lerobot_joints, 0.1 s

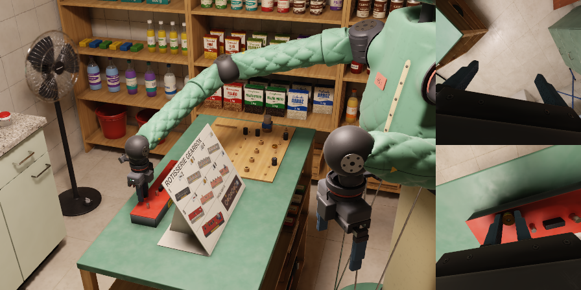R joints 72 37 -90 69 -101 74 75, 935 -302 64, 0 -1 -100, -66 -75 1, 24. L joints 116 76 -105 102 98 -98 26, 694 581 486, 0 0 -100, 0 100 0, 110. Torso joints 888. Base. Camera 1138 1199 1135, -27 -82 -50, -94 33 -3
{"right_j1.pos": 72.0, "right_j2.pos": 36.8, "right_j3.pos": -90.1, "right_j4.pos": 69.1, "right_j5.pos": -100.7, "right_j6.pos": 74.4, "right_j7.pos": 74.9, "right_grip.pos": 22, "left_j1.pos": 115.9, "left_j2.pos": 76.4, "left_j3.pos": -104.8, "left_j4.pos": 102.4, "left_j5.pos": 97.8, "left_j6.pos": -98.5, "left_j7.pos": 25.8, "left_grip.pos": 100, "t1.pos": 888.3, "forward.pos": 0.0, "left.pos": 0.0, "turn_left.pos": 0.0}

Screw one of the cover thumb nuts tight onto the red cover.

{"right_j1.pos": 71.4, "right_j2.pos": 36.8, "right_j3.pos": -89.0, "right_j4.pos": 69.0, "right_j5.pos": -100.9, "right_j6.pos": 74.9, "right_j7.pos": 103.0, "right_grip.pos": 0, "left_j1.pos": 115.9, "left_j2.pos": 76.4, "left_j3.pos": -104.8, "left_j4.pos": 102.4, "left_j5.pos": 97.8, "left_j6.pos": -98.5, "left_j7.pos": 25.8, "left_grip.pos": 100, "t1.pos": 888.3, "forward.pos": 0.0, "left.pos": 0.0, "turn_left.pos": 0.0}
